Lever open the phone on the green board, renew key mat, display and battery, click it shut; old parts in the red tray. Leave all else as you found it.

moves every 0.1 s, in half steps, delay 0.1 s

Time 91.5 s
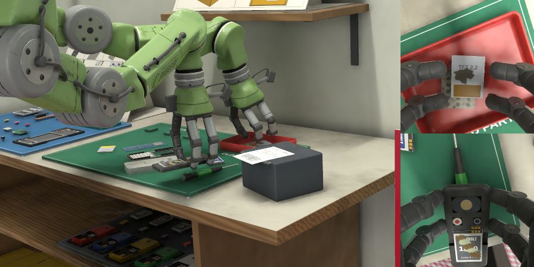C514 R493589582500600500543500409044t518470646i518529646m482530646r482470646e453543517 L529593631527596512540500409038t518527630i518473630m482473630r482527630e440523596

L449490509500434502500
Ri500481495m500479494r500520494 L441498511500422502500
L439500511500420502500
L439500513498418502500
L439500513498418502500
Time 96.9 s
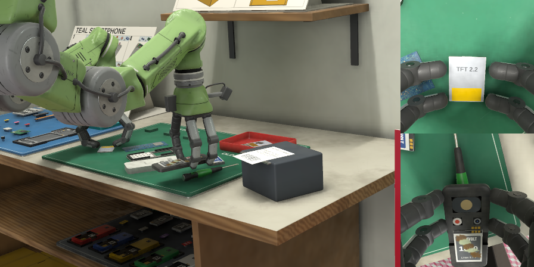C514 R493589582500600500543500409044t518470646i518529646m482530646r482470646e453543517 L437600652499598479400500505037t518526630i518473630m482473630r482527630e395550602

Lt500493500i500508500m500509500r500491500
Lt500502499i500501499m500502498r500498498
Lt500503499i500501498m500505496r500495496
hold
Lr500494497
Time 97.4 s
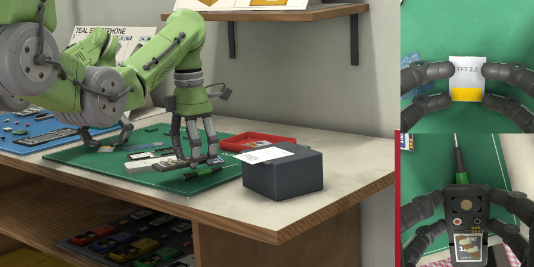C514 R493589582500600500543500409044t518470646i518529646m482530646r482470646e453543517 L437600652499598479400500505024t518520630i518481629m482476631r482523631e395550602

hold
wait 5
L500492498t500498499i500502499m500508497r500492497
L500484498i500503499m500509496r500491496
L502476496502510500500t500498499i500503499
L506476494502522500500
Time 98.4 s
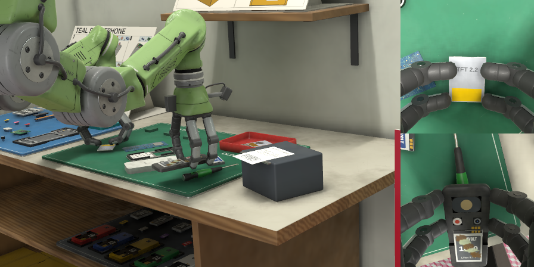C514 R493589582500600500543500409044t518470646i518529646m482530646r482470646e453543517 L438598652499598479400500506019t518519629i518484628m482476631r482523630e395549602

L513482491500544500500
L519492489500564500500
L523496487502576500500
L525498485502578500500
L523498485502580500500
